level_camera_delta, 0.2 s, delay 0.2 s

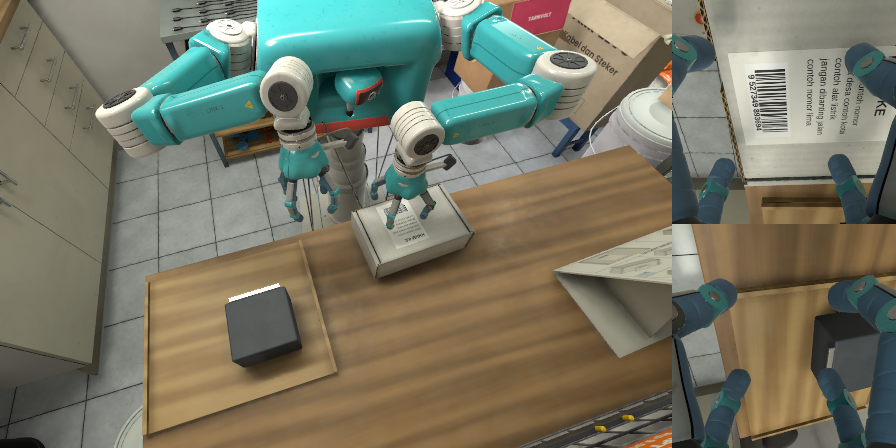R -64 499 360, 8 96 -27, -48 -20 -85, 72, tips 0 -44 123, 42 0 124, 0 42 124, -42 0 123. L 120 586 407, 1 100 0, 88 0 -47, 97, tips 0 52 123, 57 0 122, 0 -59 123, -54 0 123. Base. Camera 1488, -3 85 53, 100 4 0

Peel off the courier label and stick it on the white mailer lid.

R500500500500500500547t500477499i524500500m500524500r476500500 L529464506500500500522t500514501i509500501m500492501r487500500 B500500500
